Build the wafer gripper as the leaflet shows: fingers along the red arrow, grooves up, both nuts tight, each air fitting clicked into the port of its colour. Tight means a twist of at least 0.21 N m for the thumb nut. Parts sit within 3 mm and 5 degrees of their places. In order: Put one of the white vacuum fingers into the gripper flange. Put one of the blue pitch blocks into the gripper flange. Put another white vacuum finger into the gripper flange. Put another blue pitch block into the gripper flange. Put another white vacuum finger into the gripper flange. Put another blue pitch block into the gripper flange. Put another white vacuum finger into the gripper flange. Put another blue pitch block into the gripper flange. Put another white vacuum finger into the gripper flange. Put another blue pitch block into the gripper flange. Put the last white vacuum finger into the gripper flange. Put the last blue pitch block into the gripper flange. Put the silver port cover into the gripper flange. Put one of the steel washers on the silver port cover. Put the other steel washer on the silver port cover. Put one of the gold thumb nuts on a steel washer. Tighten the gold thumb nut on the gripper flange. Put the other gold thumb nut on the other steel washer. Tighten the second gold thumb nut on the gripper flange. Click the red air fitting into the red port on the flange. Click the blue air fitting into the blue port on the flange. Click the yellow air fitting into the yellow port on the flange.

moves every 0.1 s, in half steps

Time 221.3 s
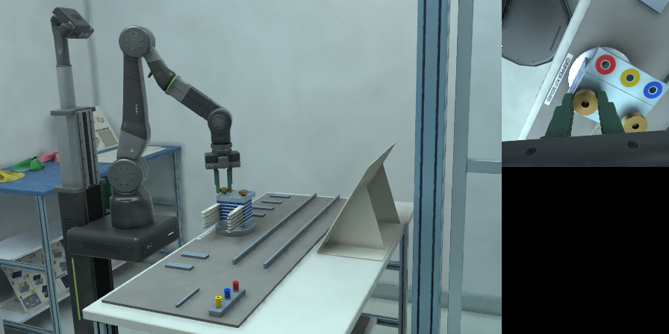C512 R473611680500600499600500504027e409488699

R498500501500614500500
R498500501500614500500
R498500501499614498500
R498500501499614498500
R500500500499614498500
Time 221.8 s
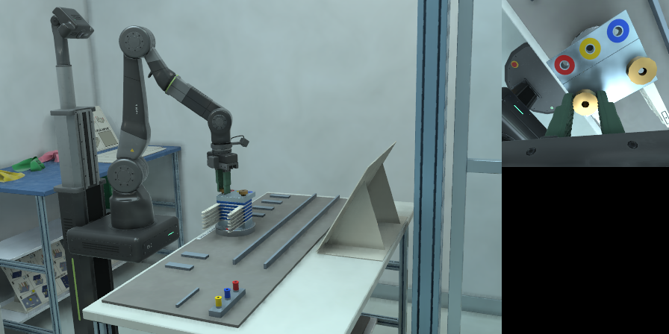C512 R473611680499600500553500415027e409489699

R500500500499606498510
R500500500499568498500
hold
hold
R499498498500492500500
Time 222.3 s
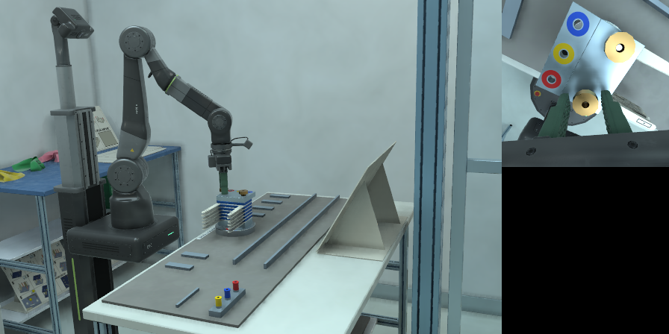C512 R473612680500600499516500401037e409489699

R499498498500454500500
R500500500500412500500
R498500501500390500500
R498500501500386500500
R499500498500386500500
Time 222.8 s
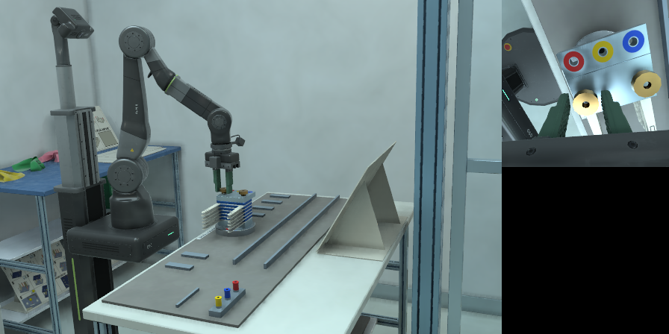C512 R473611680500600499584500446037e409488699

R499500498500386500500
R500500500500386500500
R498498501501386502500
R498498501501388502500
R499500498500388500500
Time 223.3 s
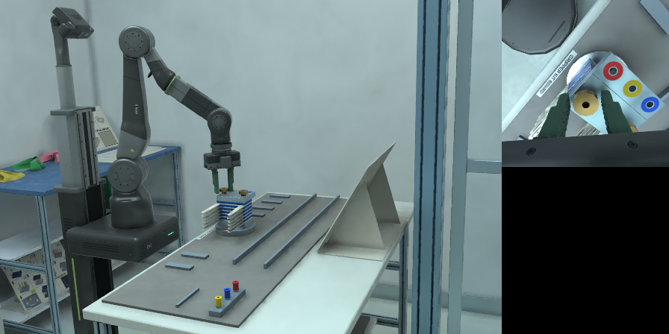C512 R473611680500600500589500546037e409488699

R499500498500386500500
R500500500500386500500
R500500500500386500500
R500500500498386501500
R499500498498386501500
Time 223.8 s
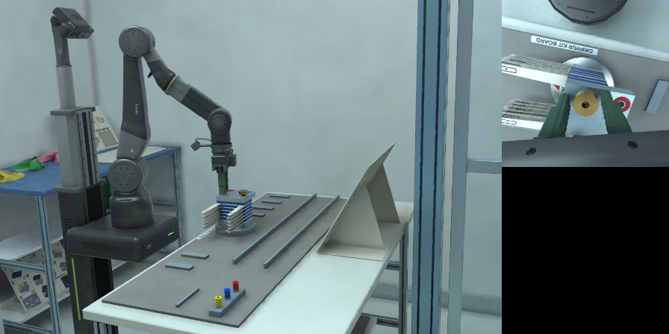C512 R473612680500600499504501600037e409488699

R500498500500388500500
R498498501500388500500
R497500500500386500500
R499500498500386500500
R500500500500386500500
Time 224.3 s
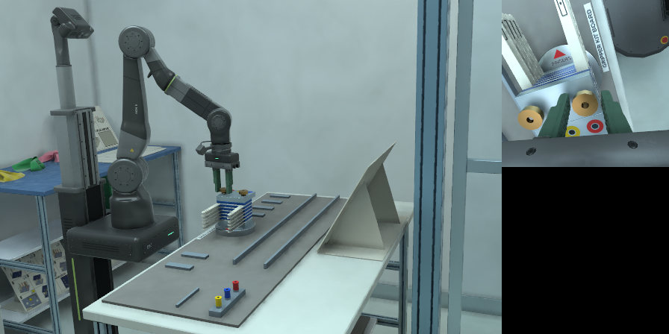C512 R473611680500600500416500554037e409488699

R500500500498386501500
R500500500498386501500
R500498500500388500500
R497498500500388500500
R497500500500386500500
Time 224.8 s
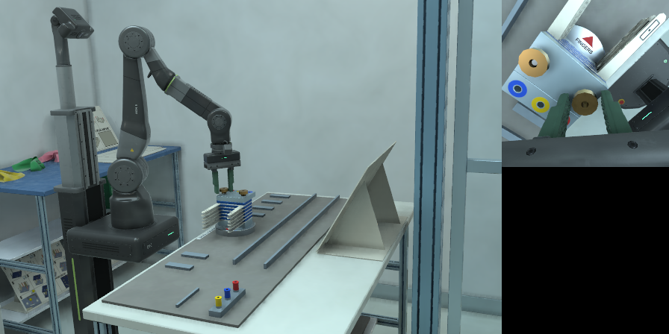C512 R473611680500600499411500454037e409488699

R500500500500394500500
R500500500500432500500
hold
hold
R499500498500500500463
hold
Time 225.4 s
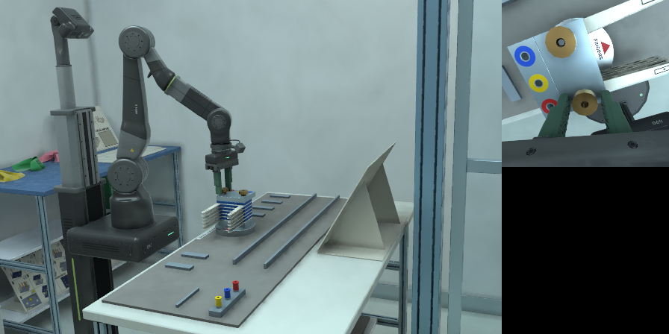C512 R473612680500600499437500422037e409488699

hold
hold
hold
hold
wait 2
R497498500500548500500
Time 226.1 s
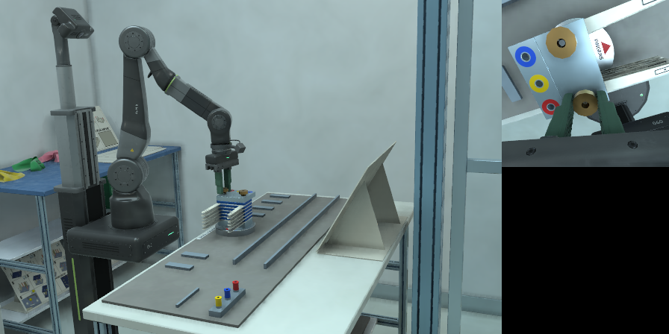C512 R473612680500600500434500425027e409488699

R497498500500594500500
R497498500500612500500
R497498500500614500500
R497498500500614500500
R497498500500614500500
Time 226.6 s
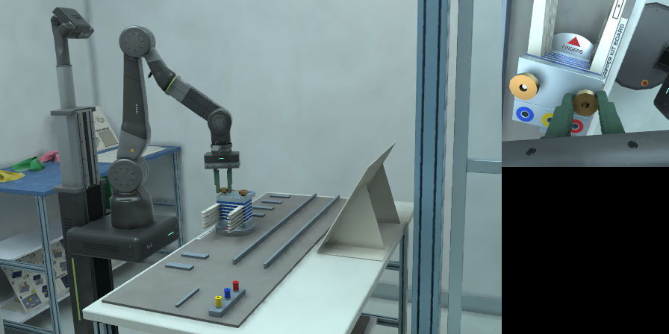C512 R473612680500600499401500517027e409489699

R497498500500616500500
R497498500500616500500
R497498500499614498500
R499498498499614498500
R499498498499616498500
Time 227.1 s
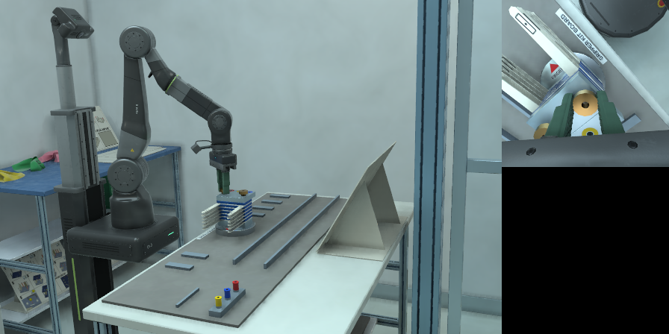C512 R473612680500600500465500594027e410489699

R499498498499616498500
R499498498499614498500
R499498498499614498500
R499498498499614498500
R499498498499614498500
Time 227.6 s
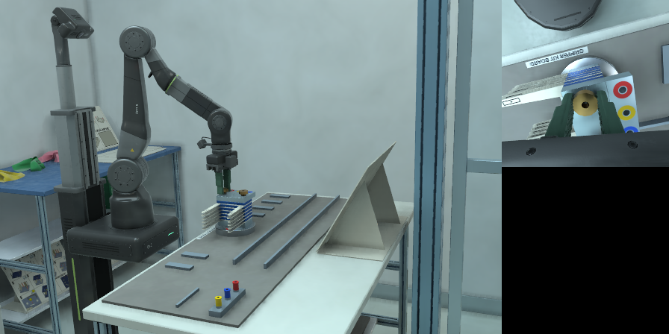C512 R473612680500600500564500576027e410489699

R499498498499614498500
R499498498499614498500
R499498498499612498500
R499500498499612498500
R499500498499614498500
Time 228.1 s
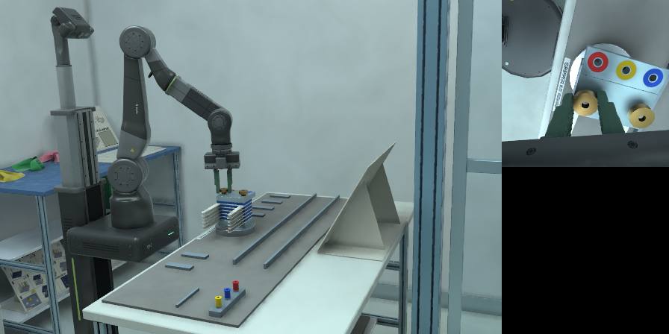C512 R473612680500600500599500483027e410489699

R499500498499614498500
R499500498499614498500
R497500500499614498500
R497500500499614498500
R497500500499606498510
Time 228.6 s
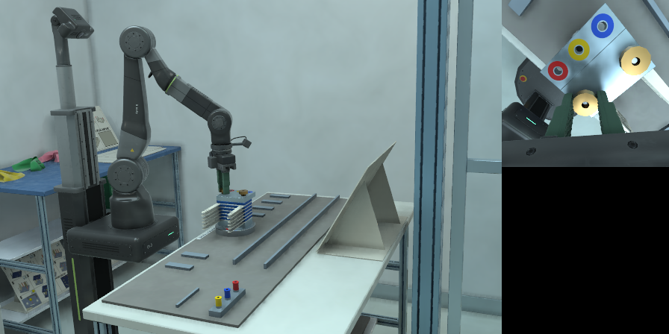C512 R473612680500600500535500406027e410489699

R497500500499568498500
hold
hold
hold
R500498500
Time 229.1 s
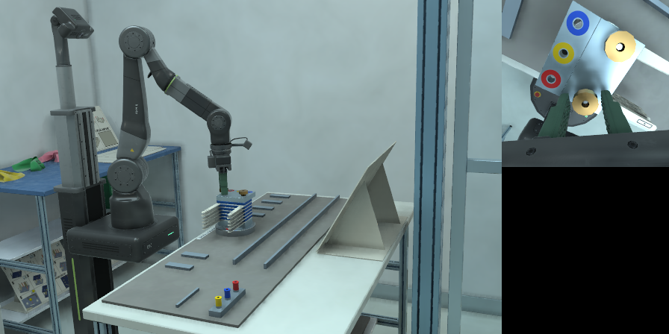C512 R473612680500600500515500401037e409489699

R500498500500492500500
R500500500500454500500
R499500498500412500500
R499500498498390501500
R500498500498386501500
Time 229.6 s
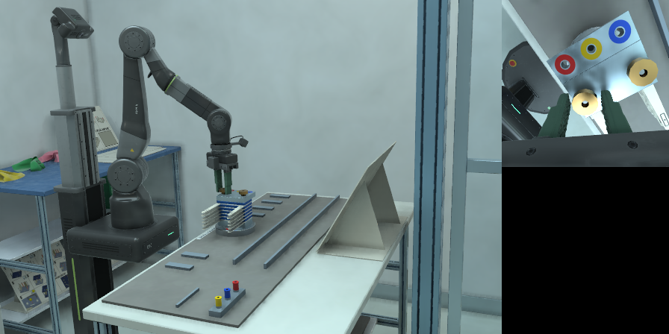C512 R473612680500600499572499430037e409489699

R498500501501386502500
R498500501501388502500
R499500498500388500500
R500498500500386500500
R500498500500386500500
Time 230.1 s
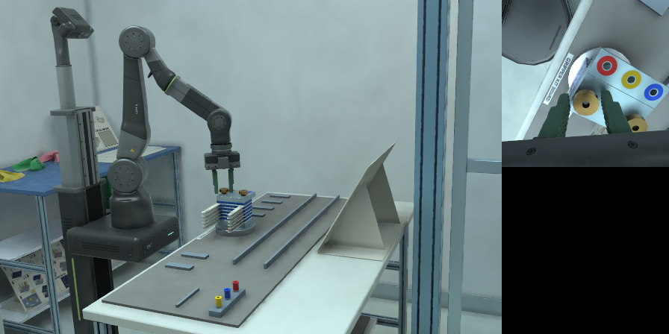C512 R473612680500600500596500527037e409489699

R500500500500386500500
R499500498500386500500
R499500498498386501500
R497500500498388501500
R498500501501388502500
